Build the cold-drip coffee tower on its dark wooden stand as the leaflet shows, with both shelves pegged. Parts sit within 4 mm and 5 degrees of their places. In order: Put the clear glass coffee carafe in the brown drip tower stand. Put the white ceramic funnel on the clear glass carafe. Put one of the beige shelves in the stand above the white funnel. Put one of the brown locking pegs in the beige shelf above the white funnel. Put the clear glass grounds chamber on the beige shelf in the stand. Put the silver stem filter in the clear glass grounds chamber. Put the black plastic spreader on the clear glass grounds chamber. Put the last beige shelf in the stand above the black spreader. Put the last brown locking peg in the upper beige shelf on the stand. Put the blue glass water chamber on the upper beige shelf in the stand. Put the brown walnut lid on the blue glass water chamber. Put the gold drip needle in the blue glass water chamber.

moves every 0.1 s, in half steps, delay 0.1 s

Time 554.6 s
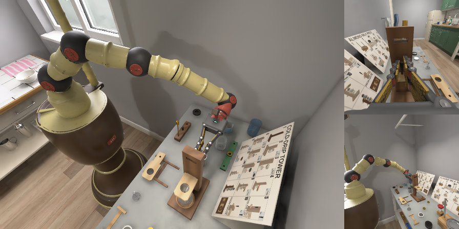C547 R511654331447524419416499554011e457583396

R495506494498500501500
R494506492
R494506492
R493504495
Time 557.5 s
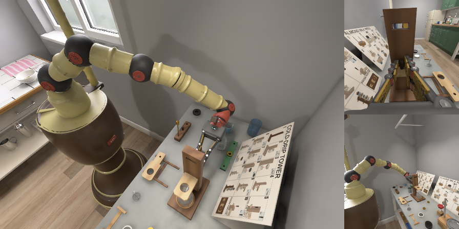C547 R510663329447523419416499555019e458589394

R514490529500498500500
R516490546502492499540e501518529
R506496553505482497540
R493502553508472498540
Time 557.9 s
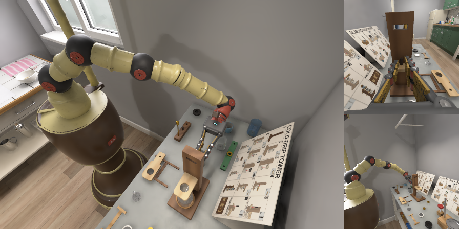C547 R513662336450524417414499551019e458590398

R488502551510468497540
R482510549510468497540
R484512548510468497540
R490512547510468497539
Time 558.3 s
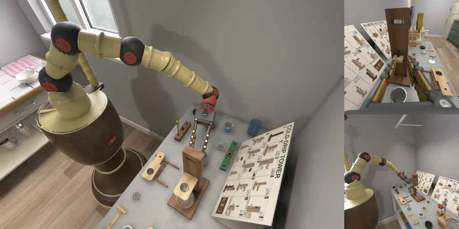C547 R511664347472530409404498529039e449578406

R494510546513468498500
R497510544513468498500
R503508541511468499500
R511508539510468502500
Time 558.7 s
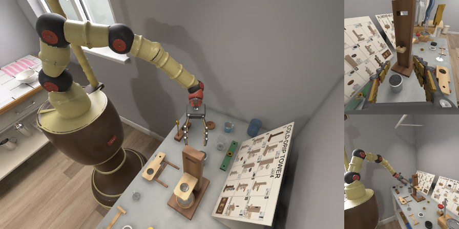C547 R510667357495538408400498505074e440567412

R517508538512466501500
R522510536512466501500
R529508535512466501500
R535508534511466504500
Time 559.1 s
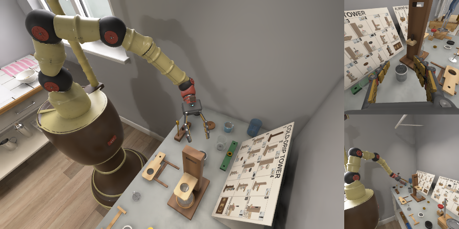C547 R515670365517545412402498480074e434561415

R541508533511464504500
R544510529511464504500
R545508527511464504500
R549508527512464505500
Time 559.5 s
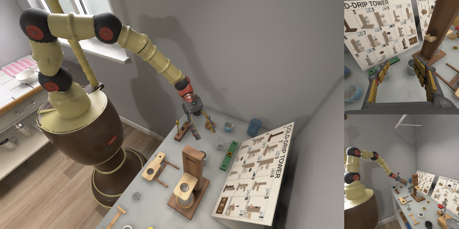C547 R524673372537552423411497455074e430558415

R550508528512464505500
R548510525511466504500
R543516519508470503500
R534524505505478502500
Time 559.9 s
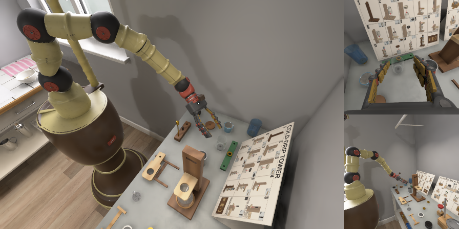C547 R535676378552559438424498434074e429556413

R528532493504488500500
R518528487
hold
R498498496
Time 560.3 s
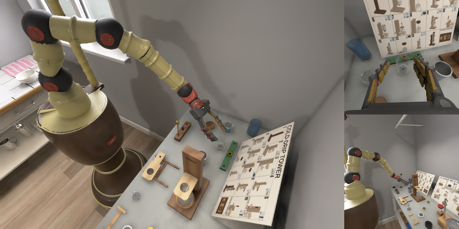C547 R541682377556560444430499429074e432561411

hold
hold
hold
hold
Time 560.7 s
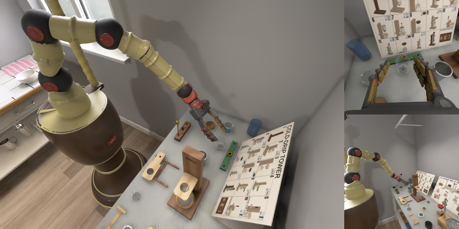C547 R540682377557560444430500429074e432561410

hold
R497496499
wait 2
R500514491
R504534482
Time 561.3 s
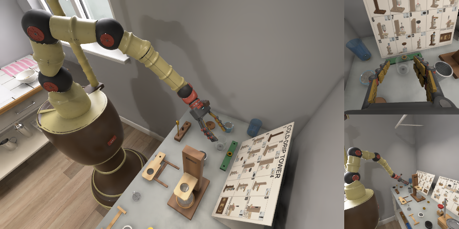C547 R541682377557560444430500429074e432561410

R511546477
R515542477502500499489
R512532483
R506518490
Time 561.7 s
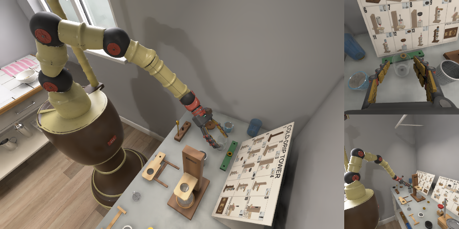C547 R543693372556561444429500429074e436569408

R503504496
R499498498
hold
R497496499500500500481
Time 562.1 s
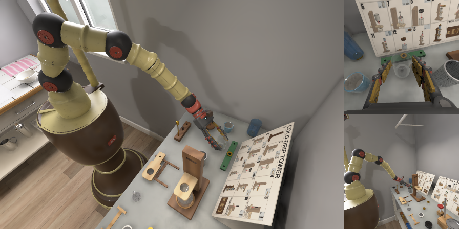C547 R544694371556561444430500429063e437571407

hold
R497496499
hold
hold
